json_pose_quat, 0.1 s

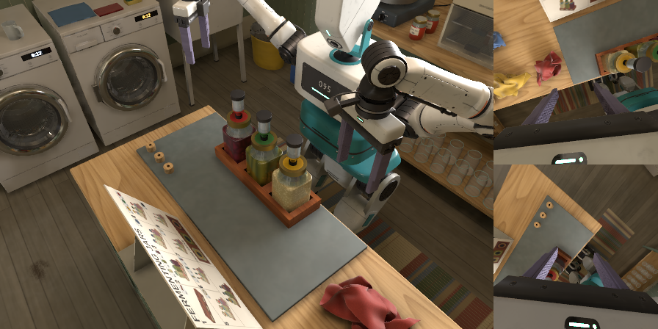R 381 -320 1214, 0 0 -100, -87 -50 0, 90. L 380 320 1213, 0 0 -100, -18 -98 0, 90. Base. Camera 887 641 1824, -40 -57 -72, -80 60 -3
{"right": {"position": [0.381, -0.320, 1.214], "rotation": [0.001, -0.866, 0.500, 0.001], "gripper": 0.090}, "left": {"position": [0.380, 0.320, 1.213], "rotation": [0.001, -0.996, 0.089, 0.001], "gripper": 0.090}, "base": [0.000, 0.000, 0.000]}

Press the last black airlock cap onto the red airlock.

{"done": true}
